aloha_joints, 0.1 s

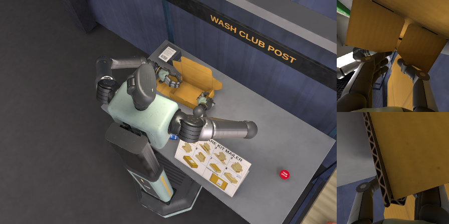R joints 49 45 -115 118 48 -62 -14, 486 -136 58, 77 9 -63, 8 97 24, 26, tips 0 -15 145, 23 38 147, 0 29 146, -23 22 147. L joints 53 46 -93 76 -18 54 -38, 494 91 89, -7 -97 -23, 95 0 -30, 20, tips 0 20 147, 23 -10 150, 0 -18 147, -23 -18 146. Torso joints 818. Base. Camera -398 -545 1864, 34 30 -89, 48 -87 -11
[0.918, 0.805, -1.625, 1.321, -0.318, 0.939, -0.655, 0.16, 0.000, 0.020, 0.147, 0.023, -0.010, 0.150, 0.000, -0.018, 0.147, -0.023, -0.018, 0.146, 0.852, 0.791, -2.008, 2.052, 0.839, -1.074, -0.251, 0.21, 0.000, -0.015, 0.145, 0.023, 0.038, 0.147, 0.000, 0.029, 0.146, -0.023, 0.022, 0.147, 0.818, 0.000, 0.000, 0.000]

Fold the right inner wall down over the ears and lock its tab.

[0.911, 0.798, -1.626, 1.304, -0.316, 0.946, -0.654, 0.18, 0.000, 0.023, 0.148, 0.023, -0.011, 0.150, 0.000, -0.018, 0.147, -0.023, -0.018, 0.146, 0.831, 0.829, -1.987, 2.053, 0.793, -0.989, -0.166, 0.17, 0.000, -0.012, 0.145, 0.023, 0.038, 0.147, 0.000, 0.028, 0.146, -0.023, 0.020, 0.147, 0.818, 0.000, 0.000, 0.000]
